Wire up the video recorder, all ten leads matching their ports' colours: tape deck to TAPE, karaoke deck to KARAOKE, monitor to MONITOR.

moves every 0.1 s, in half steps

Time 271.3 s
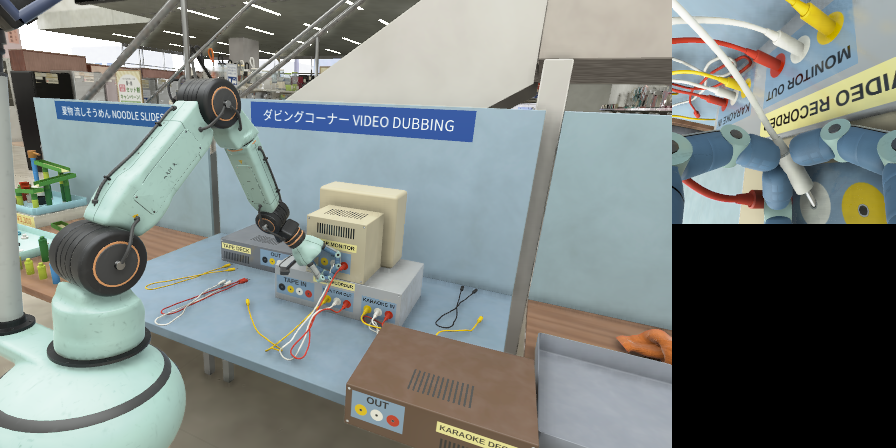C518 R503624520569572512516469594007t500489631i513505632m491501629e433507473

hold
hold
R498498504513496521500t500506496i486495492m509500496
R496496505523490535500
R498490501522484523500
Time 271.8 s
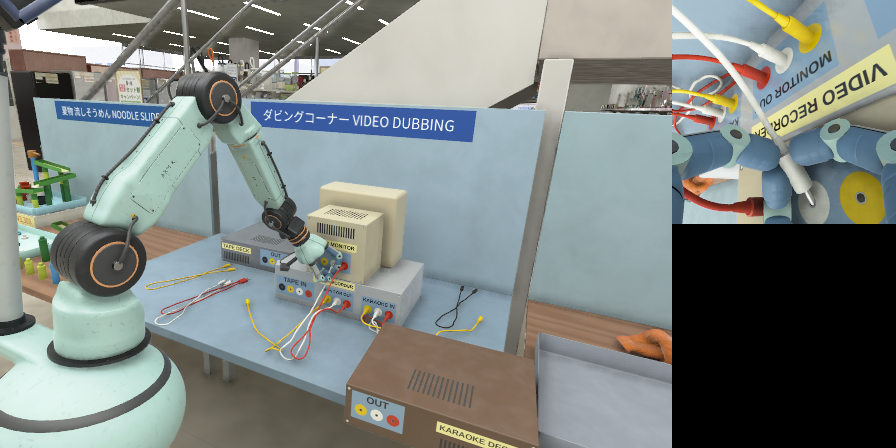C518 R502624521557579523517462591007t500489631i513505632m491500630e434504469

R502488499515482504500
R500488497514480495500
R500486497514476492500
R502484496513474491500i484495489
R503484498513476491500
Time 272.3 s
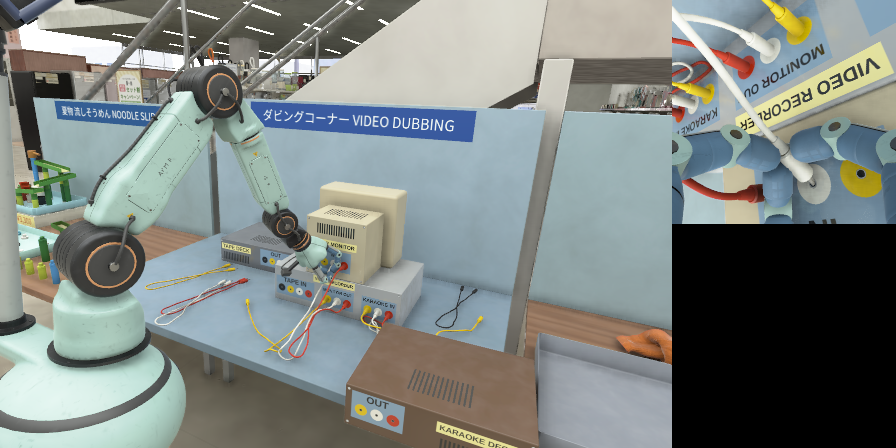C518 R501621519554572543496451587007t500489631i514505633m491500631e436501463

R504482499516476491500
R506482501517474490500t500507497i484494490m510499493
R507482502516474488500
R508484504515474489500
R506488505512480493500
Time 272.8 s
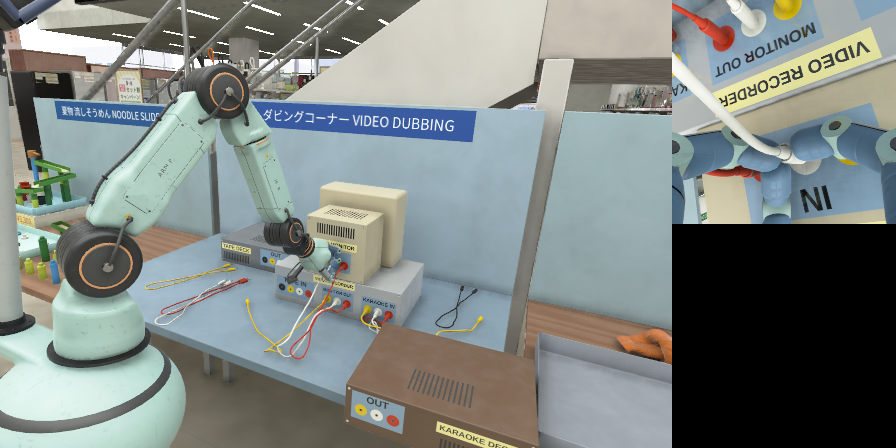C518 R502618519548561563472442577007t500489631i515505634m492499630e441501459

hold
R504494505
hold
hold
hold
hold
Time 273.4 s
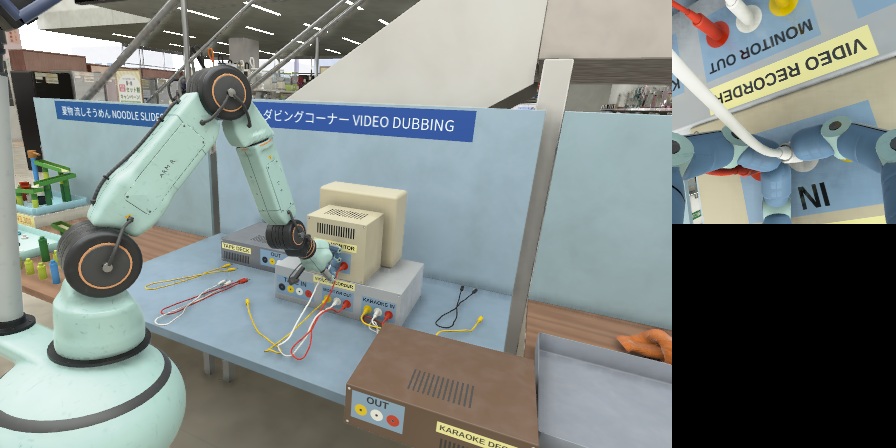C518 R502618520547560565470441575007t500489631i515505634m492499630e442502458

R504494505t500509495i481492486m512499492
R505494506t500511493i478491483m515497489
R505494511
R508494514t500511493i477490482m515497489
R510494517
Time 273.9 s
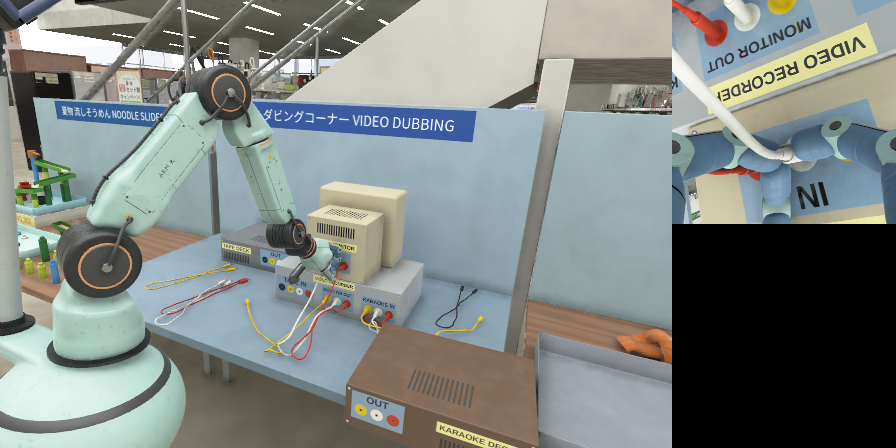C518 R502617520547560565470441575006t500490630i515505634m492499630e442502458

R510496517
hold
hold
R511494519502498496500
R512490523504498495500
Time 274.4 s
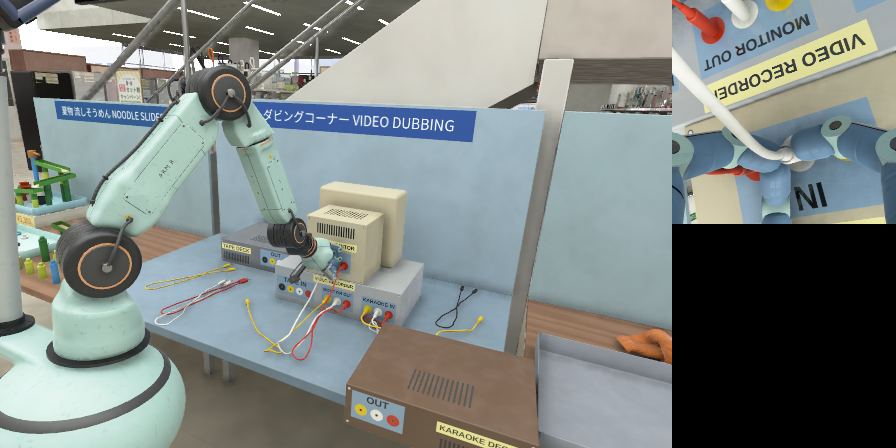C518 R502617521546560565470441575006t500489630i515505634m493498630e442502459

R511490519
R507492512i478491483m514498489
R506492508t500507496i483494488m509501493
R504492505t500498500i494500495m498507499
R503494500t500491502i502505498m490512502
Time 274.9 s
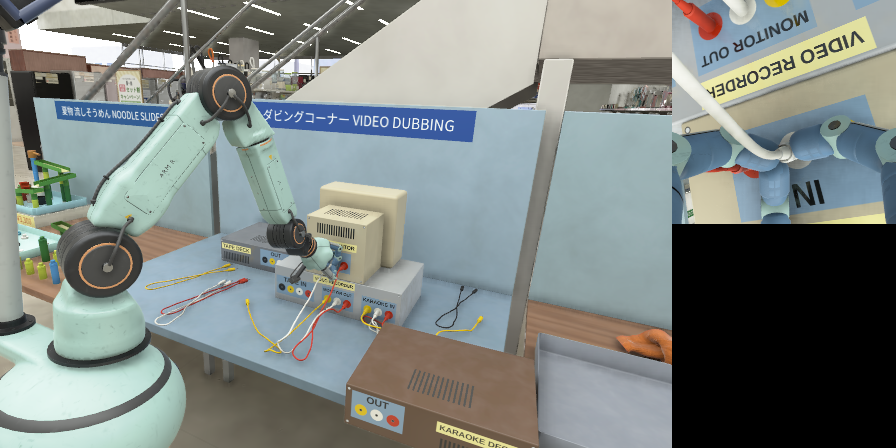C518 R502617521547559566469441574007t500488630i515504634m492498630e442502459

R502494499t500491502i504506498m489512503
R500492493t500492503i504506500
R501484492500502500500t500495502m493507504
R505476489495510506500t500497501i501501501m494505503
R506468488487520512500m496504502
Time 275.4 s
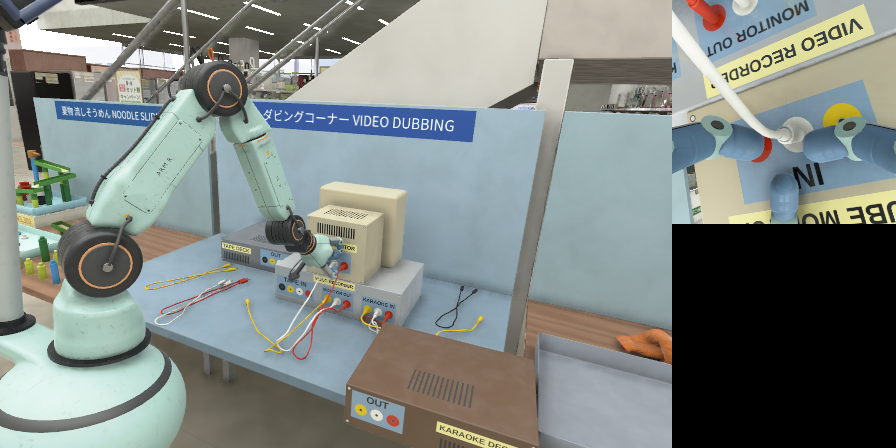C518 R502613520548560564472441576027t500478633i518511633m482511633e440499456

R505462489480528517500
R497462490480530520500i499500500m499501501
R491464491483530527500t500502500m502498500
R489468495485530533500t500502499
R491472494488530534500t500502499m502498499
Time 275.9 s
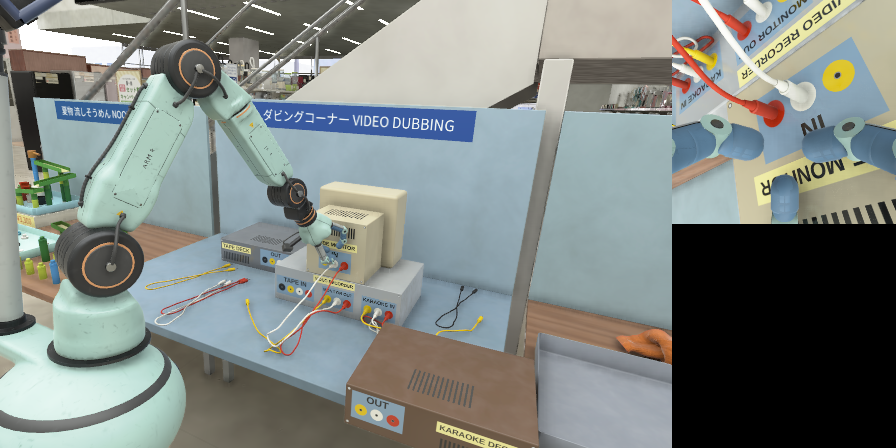C518 R501604516546579540506452587027t500478633i518511633m481511633e429492452

R495476494488528528500
R498486497492516516500t500501500
hold
R500500500498500501500
hold
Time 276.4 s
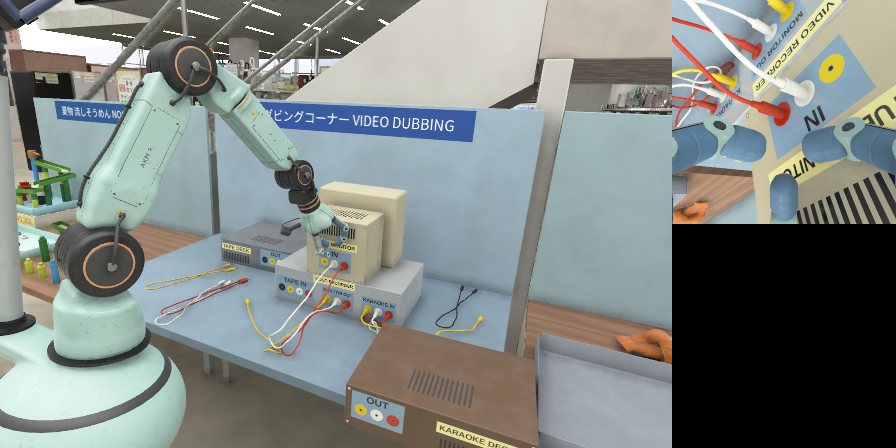C518 R500601515540587530523459588026t500479633i518511633m482511633e427491451

hold
hold
hold
R502502499
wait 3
R478494507500494500500
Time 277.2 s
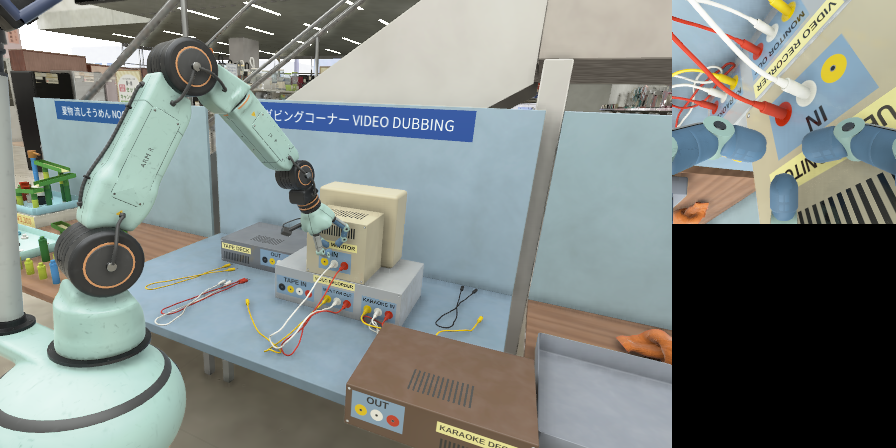C518 R501601515539587530523459588026t500479633i518511633m482511633e428491451

R452492515498486501500
R423510524494478502500
R406534531488470504500
R400552533486464505500
R403558534486462508500
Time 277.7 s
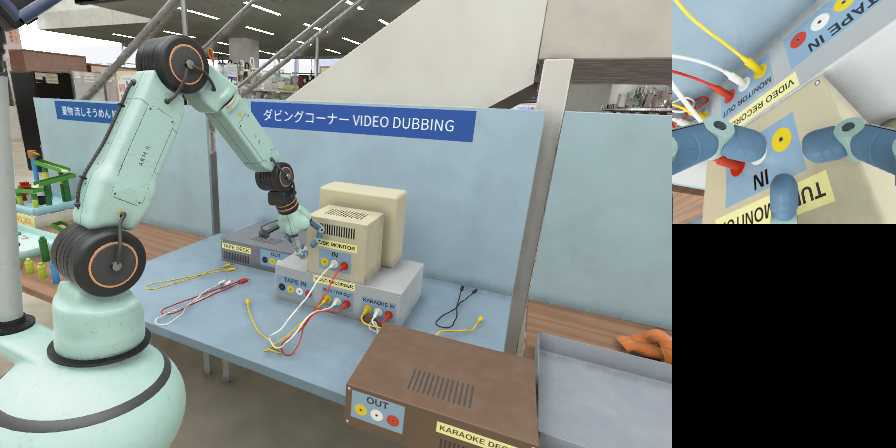C518 R483605521532589531507465593026t500479633i518511633m482511633e423491453

R405560532483462507500
R405560532483462507500
R405560532480460510500
R408560533475460510500
R412564532474462512500
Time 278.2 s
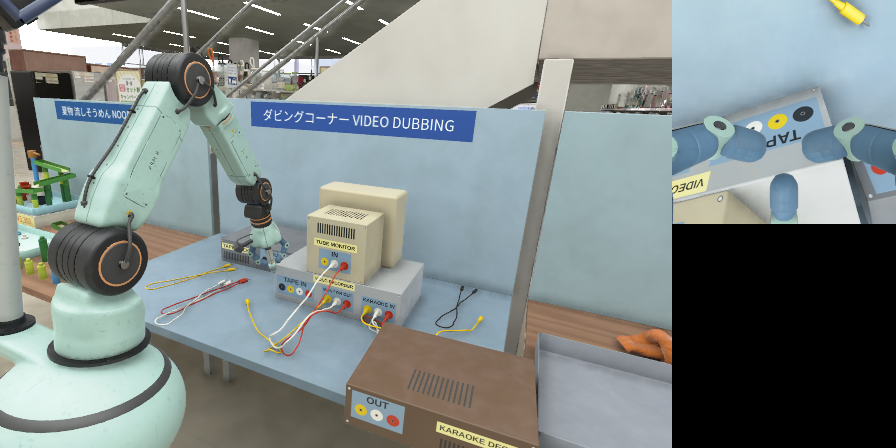C518 R454624530514597522470483594026t500479633i518511633m482511633e421497466

R414570531475462513500
R424580525477466512500
R438586520478472511500
R461580514483482507500
R483562507489490505500
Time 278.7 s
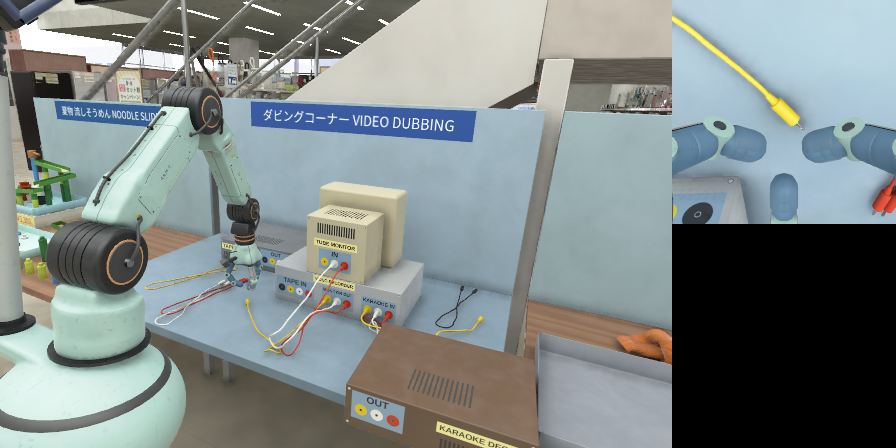C518 R435645536501600503446498584025t500479633i518511633m482511633e421513485

R496534501
R500510500
R502500499500500500500
hold
hold
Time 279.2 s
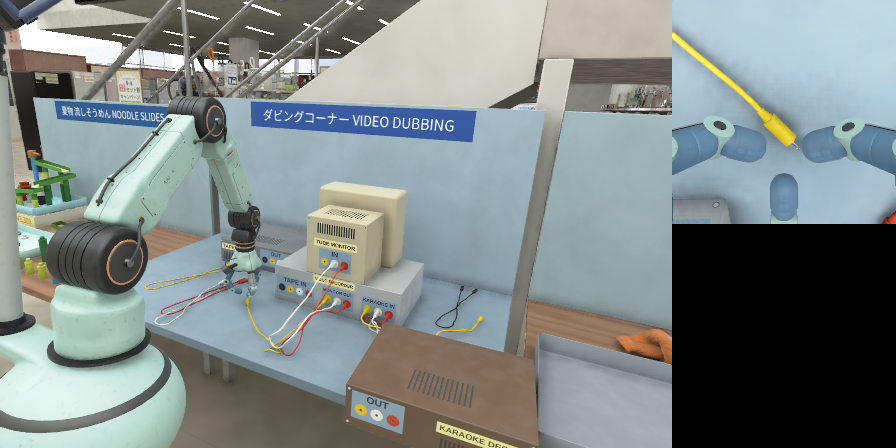C518 R435649536500600500444500583025t500479633i518511633m482511633e421516488

R507516492500504500500
R511530485500506500500
R509536489
R505532496
R500526500
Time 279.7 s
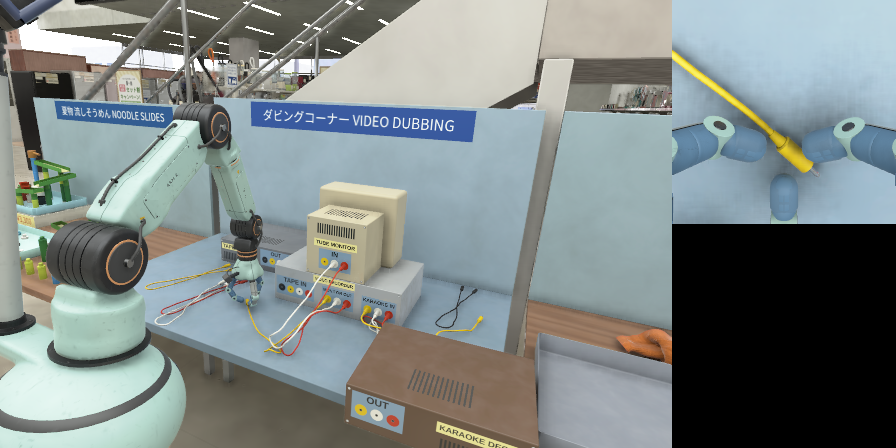C518 R437656534500600500447500585025t500479633i518511633m482511633e424520490

R500518500
hold
R499504498
Rt500504500i496497500m504498500
hold
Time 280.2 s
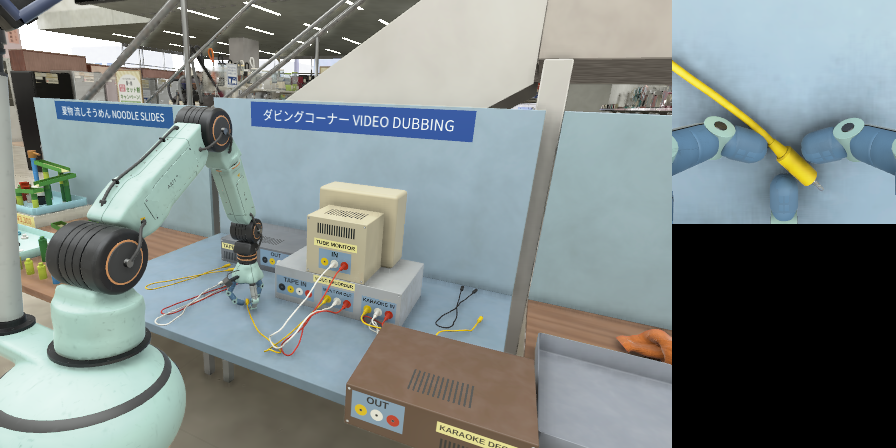C518 R437658534500600500447500585023t500481632i517510632m483510632e424522491

R500504500t500504500m504498500
Rt500503501i496498501m504498501
Rt500503501i496498501m503498501
Rt500499500i501500500m501499500
Rt500503498i495497497m505497497
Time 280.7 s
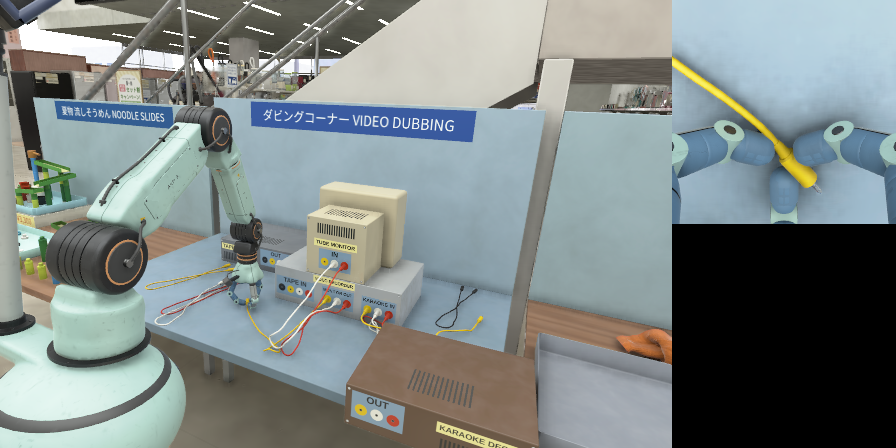C518 R437658534500600500447500584014t500485633i513508633m487508633e424522491

Rt500507496i491494494m509495494
Rt500509495i487493492m512493492
hold
Rt500507496
hold
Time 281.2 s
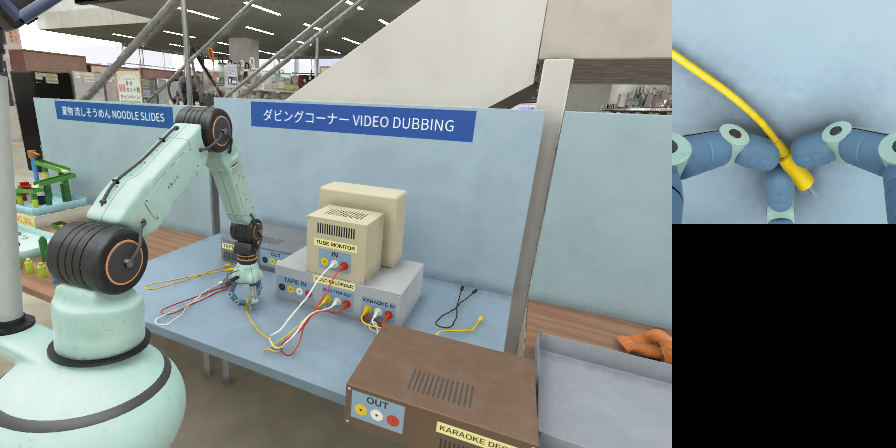C518 R437658534500600500447500585008t500488631i512507631m489504631e424522491

hold
R499494498i488493492
R500484497
R502464499503502500500i487493492m511497494
R506446498507506500500
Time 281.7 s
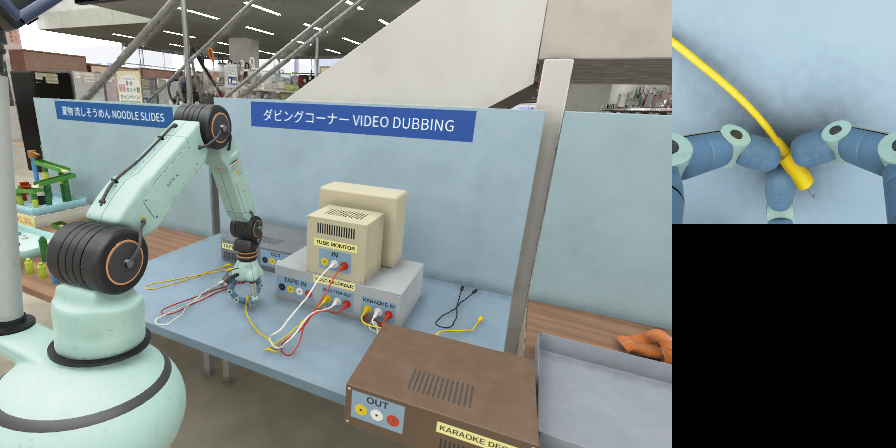C518 R437655534500600501447499585008t500489631i512506632m489503631e423519489

R520430490516516501500
R536428481525524504500t500506496m511497493
R548440477530528503500
R551458475528530502500
R552466477526532501500
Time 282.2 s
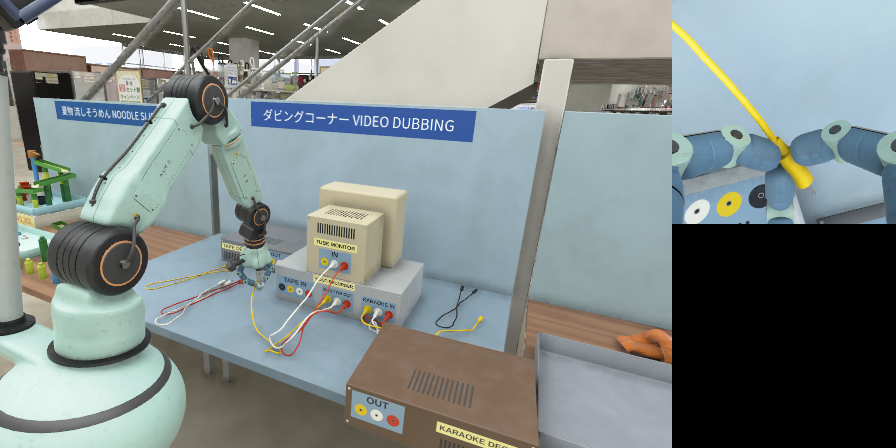C518 R446638530500597523466478592008t500489631i512506633m490503631e426504474

R563468471520534493500
R576468465514538485500
R582468463513538473500
R580470464513538463500
R583468461514540468500
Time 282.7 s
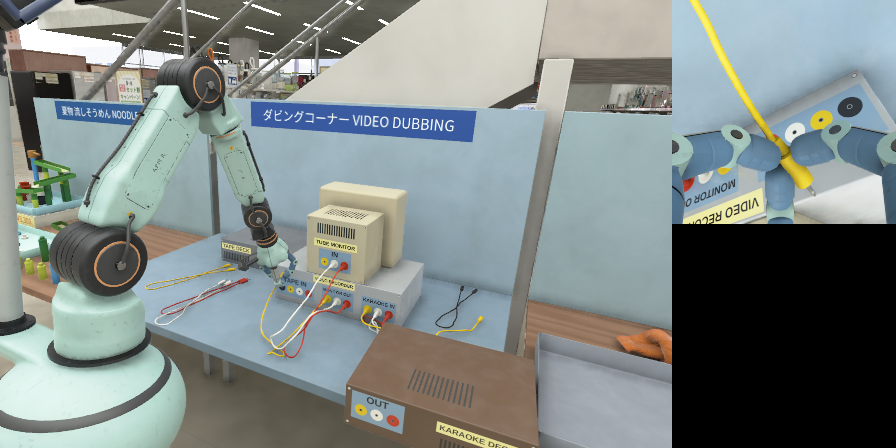C518 R465630522522591534491468594008t500489631i512506633m490503631e427498464

R583470461513538481500
R576472472505532484500
R559476479495526484500
R546482489491522484500
R538492507493516488500
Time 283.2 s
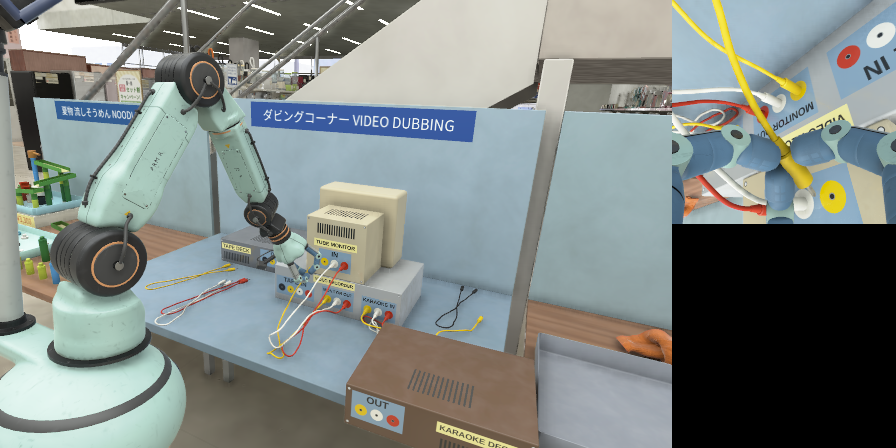C518 R486622514550583526513463592008t500489631i512506633m490503631e428496462

R530504525496510491500
R520508527
R513508521
R505504511502500499500
hold
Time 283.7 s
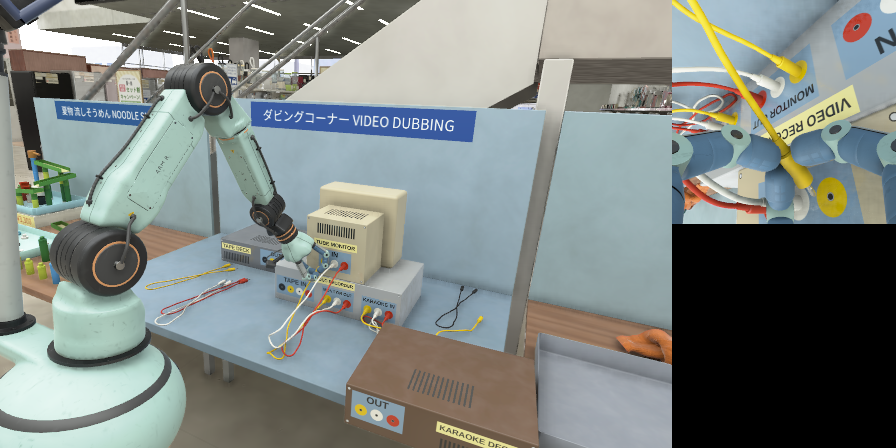C518 R491623519554581522516465592008t500489631i513506633m490503631e430500466

hold
hold
hold
R500498510
R503498520
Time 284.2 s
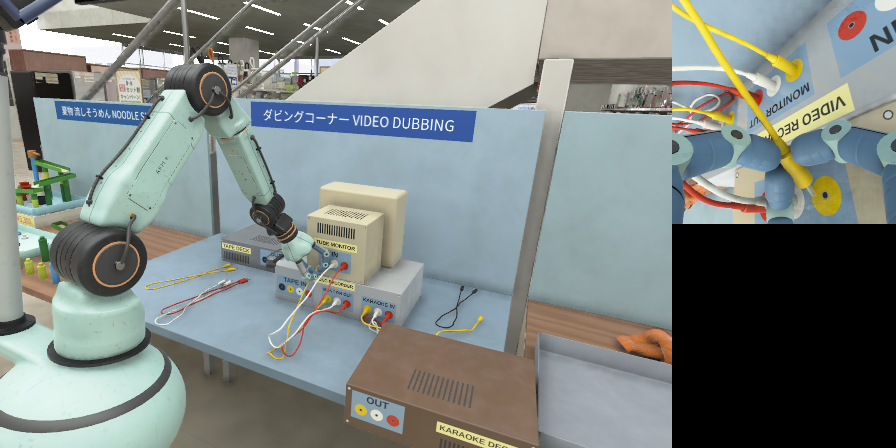C518 R491623521555581522516464592007t500489631i513506633m490503631e430500467

R511500522
R516500515
R513500508
hold
hold
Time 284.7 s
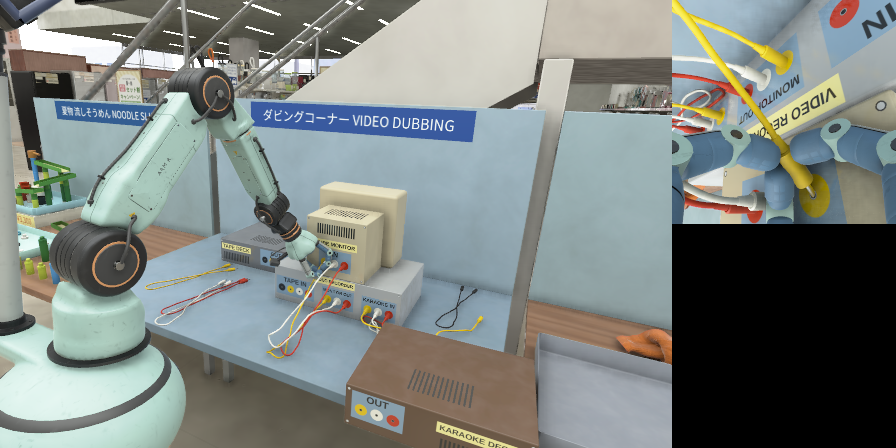C518 R494623523554581522516464592007t500489631i513505633m490502630e431502468

R501498502504498492500
R502496499508494484500
R500492500512488486500
R499490498514482492500
R500488497515478494500t500507496i485494490m510499494
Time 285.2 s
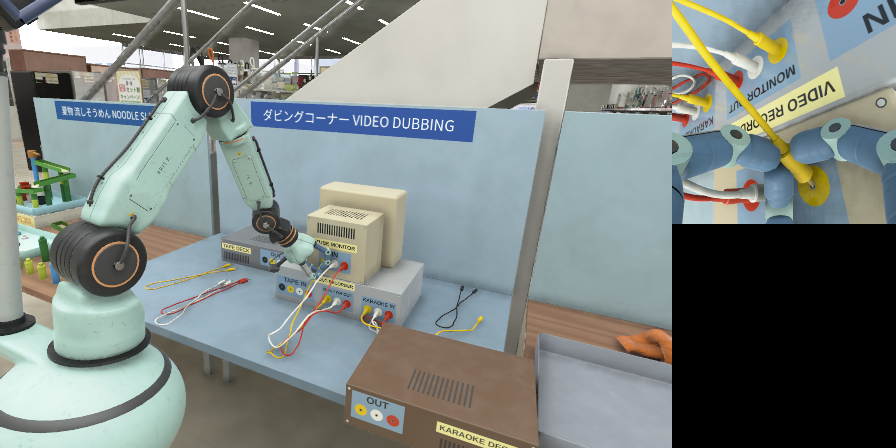C518 R494622523559574533505456590007t500489631i513505633m491502631e431501467

R499486498514478495500
R499484498515478497500m510498492
R502484499516476495500
R504486499516476495500
R504486502516478495500
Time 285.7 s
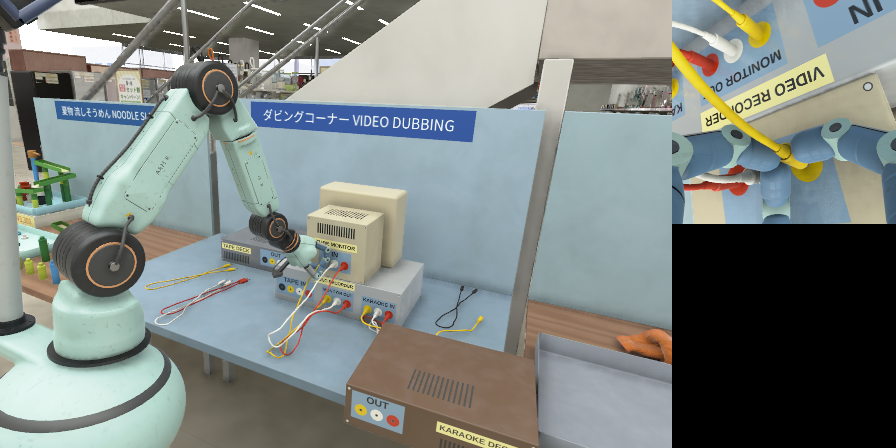C518 R494619522552565556483444581007t500489631i514506634m491499630e434500462

R505486504516478495500
R505486504514478495500
R505492504508486497500
hold
hold
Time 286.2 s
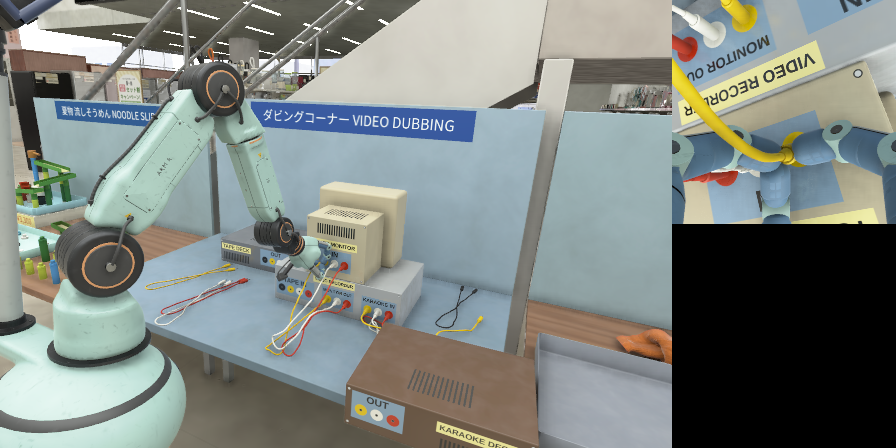C518 R494617523546559566472439574006t500490631i513507634m491499630e438500460

hold
hold
hold
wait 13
Rt500510494i481489485m514498491
R504500502t500511493i480488484m515498490
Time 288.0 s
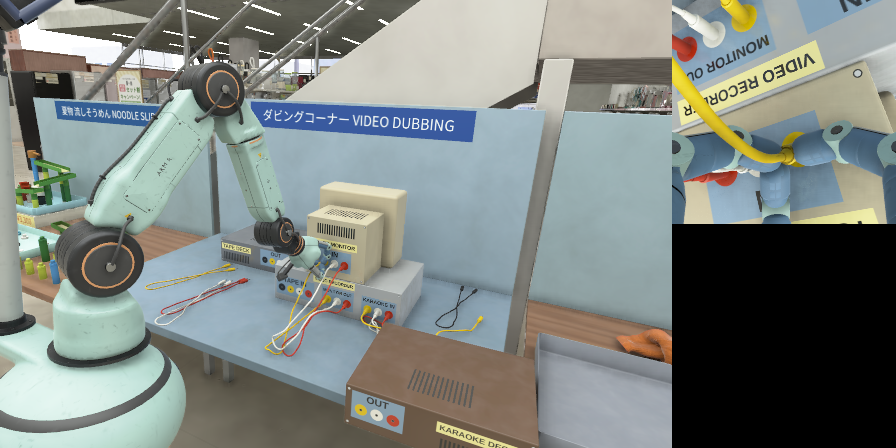C518 R494617523546559566472439574006t500490631i513508634m492499630e438500460

R508502507
R508500511m515497489
R511498515
R511498515
R511498515
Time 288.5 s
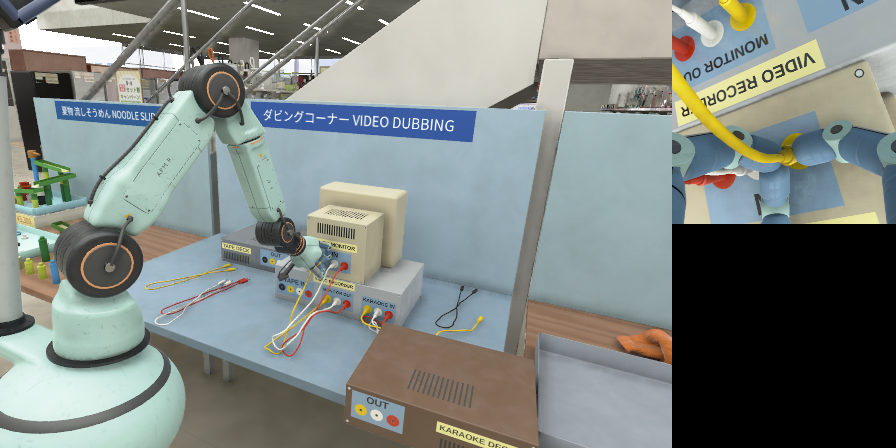C518 R495617524546559566472439574006t500490631i513507633m492498630e439501460

hold
hold
R506498508
R507498510503500500500
R511498515
R513498518
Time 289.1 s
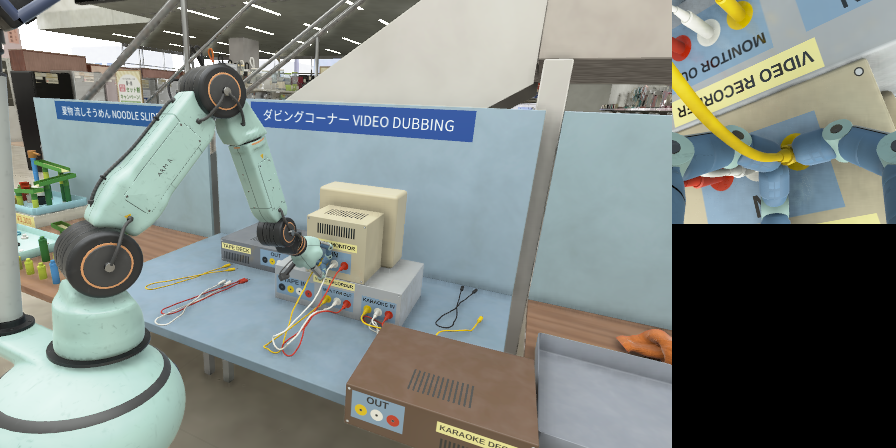C518 R495617524545559567472438574006t500490630i513507633m492498630e439501460

R511500515503502498500
R509500509
R506500505t500507496i485492489m509501493
R504498502t500497500i496499496m499506500
R503498498t500491502i504503499m491511503
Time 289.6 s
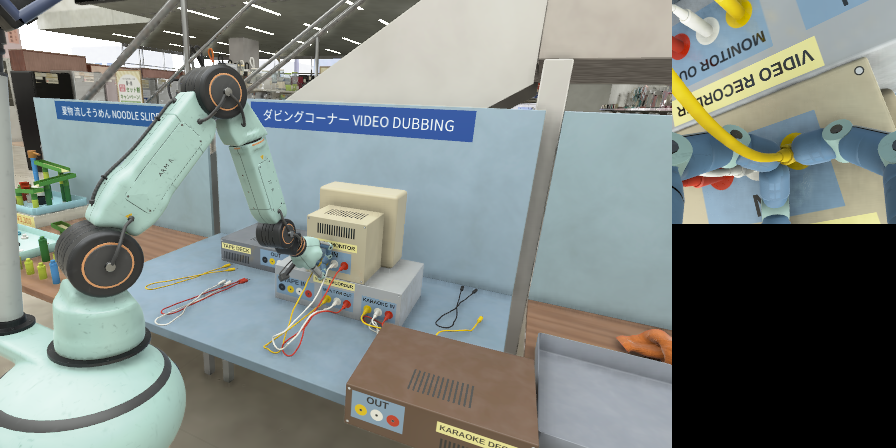C518 R495617524546558567472438573008t500488630i513507633m491500629e439502461

R501498494t500490503i505504500m490512504
R499494491t500491502i505504500m491509503
R500488490498502501500t500494501m496504501
R503478490493508508500t500496500i501501500m499501500
R505468489488516514500
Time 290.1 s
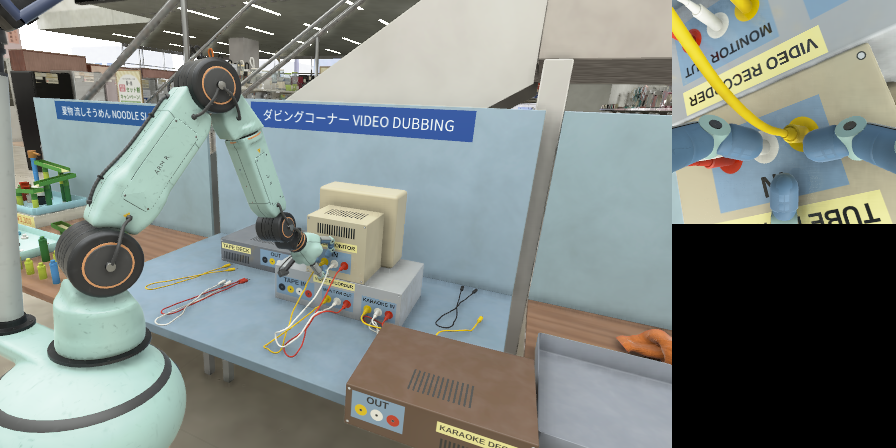C518 R495613522547562563477439576028t500477633i519511632m482511633e437499458

R502462489483522517500
R499460488479526523500t500501500
R494462492480528527500
R491466494482528530500t500503500i499499500
R492470496482526530500
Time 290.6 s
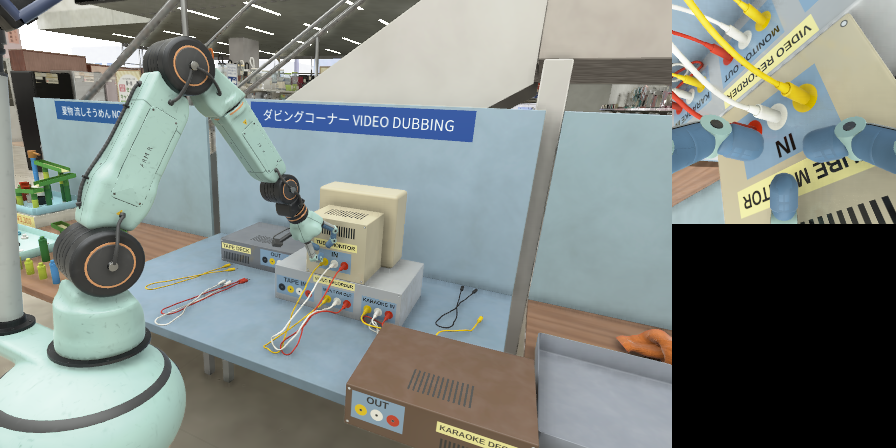C518 R494604519542581540511451587026t500478633i518510633m482510633e426491452

R495476494484524526500
R498486497491516514500
R497496500496506505500
hold
hold
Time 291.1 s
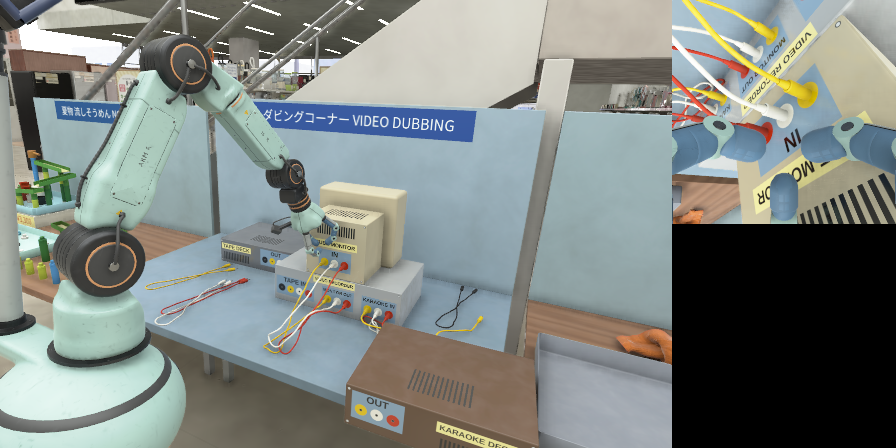C518 R493602518538587531523458588025t500479633i518510632m482510633e425490451

R477506499497500502500
R448514501495498506500
R418522503493498510500
R397530508488498514500
R390538519485496516500
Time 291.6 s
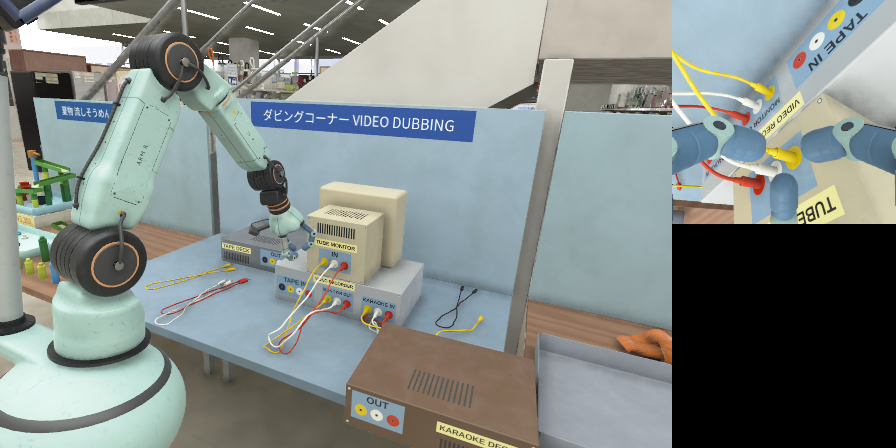C518 R474607519530592525525467591025t500479633i518510632m482510633e420489452

R394544531483496520500
R400552543483496520500
R406558551484496522500
R414562558482496523500
R421564565483496520500
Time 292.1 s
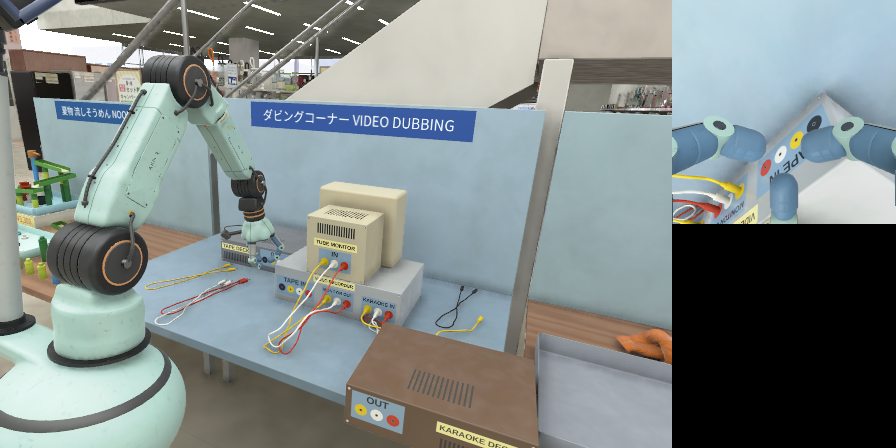C518 R448622531512599509526488596025t500479633i518510632m482510633e419497467

R429566572484496519500
R438566575487498517500
R452556563492498513500
R466540545496498508500
R482520523498500504500
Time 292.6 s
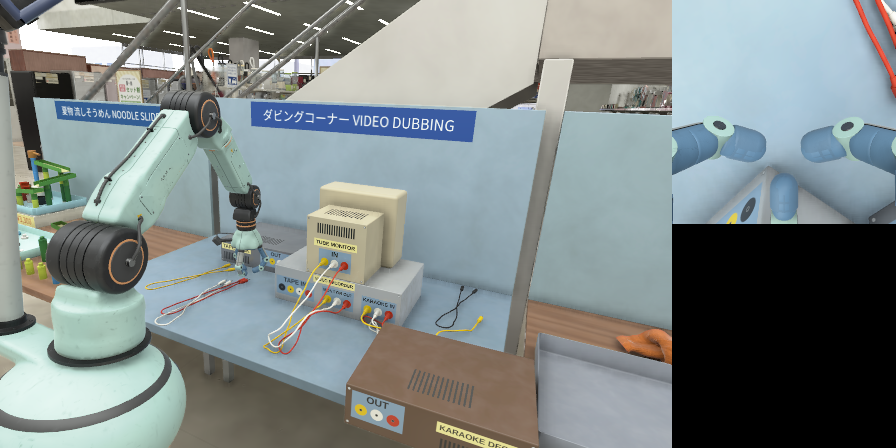C518 R434637547500600500525500597025t500479633i518510632m482510633e418513486

R496506508500500503500
hold
R502500499
hold
B503504500
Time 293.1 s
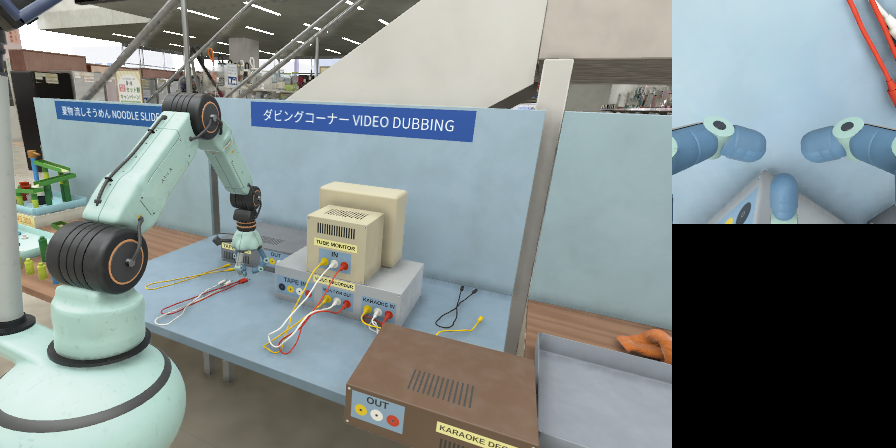C518 R434637547499600500525500597025t500479633i518510632m482510633e419514487

B507512500
B512520500
B516526500
B519530500
B519531500
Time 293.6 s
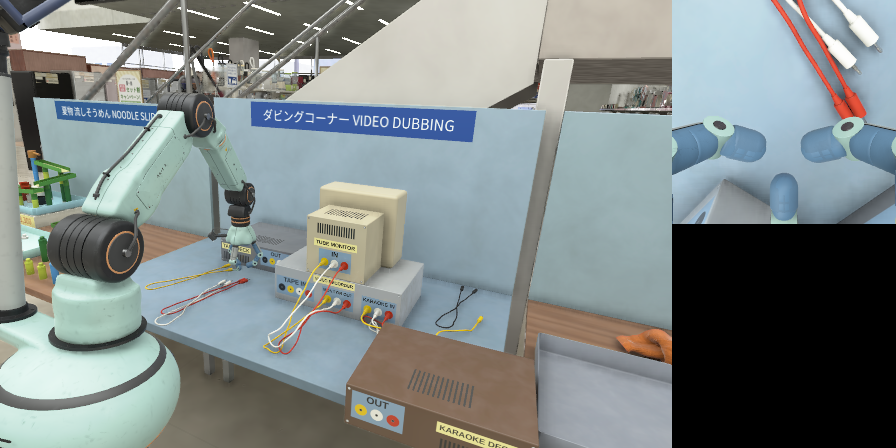C518 R426637560500600500525500597025t500479633i518510632m482510633e412514498

B518529501
B516526501
B513520500
B507511500
hold
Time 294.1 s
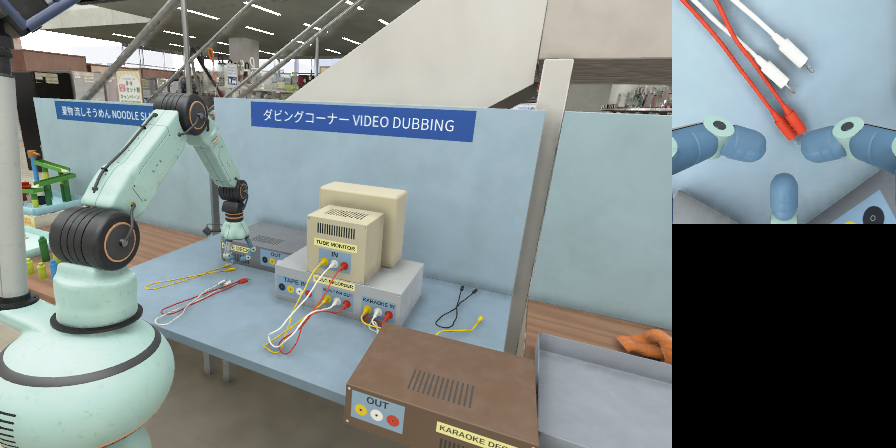C518 R419637571500600499525501597025t500479633i518510632m482510633e404514510

hold
hold
hold
hold
hold
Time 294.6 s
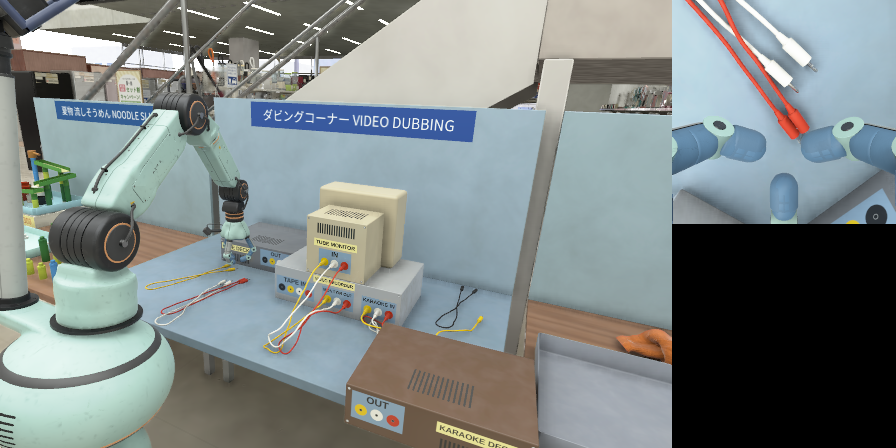C518 R419637570500600500525500597025t500479633i518510632m482510633e404514510

hold
R509524506
R518548514
R521558519
R522554516
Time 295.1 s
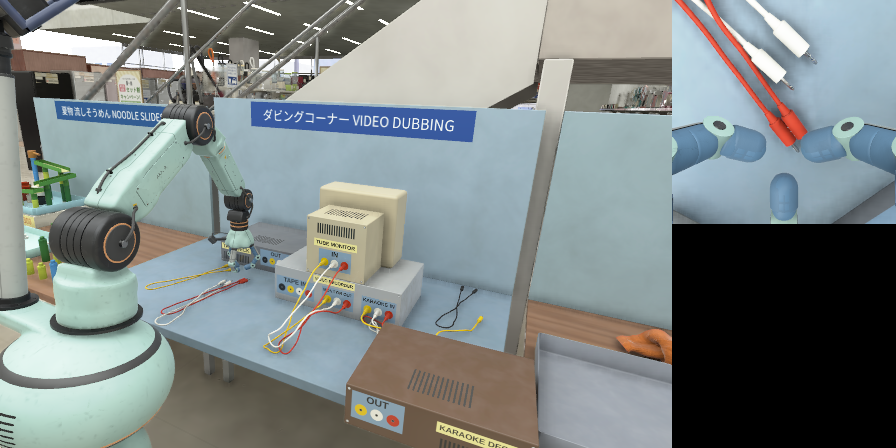C518 R423647573499600499525501597025t500479633i518510632m482510633e407521514

R513534508502500499500
hold
hold
hold
hold
hold
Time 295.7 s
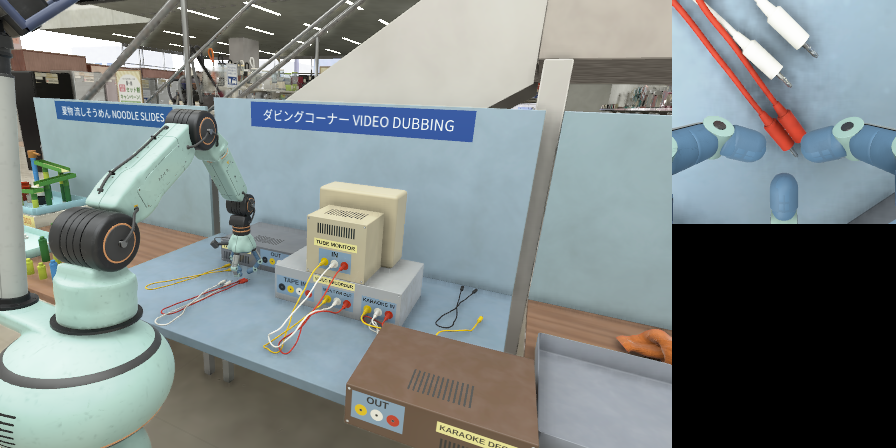C518 R424649574500600500525500597025t500479633i518510632m482510633e408524516

R502502506500514500500
R507506512500526500500
R509508513500528500500
R509506513500528500500
R508506511500530500500
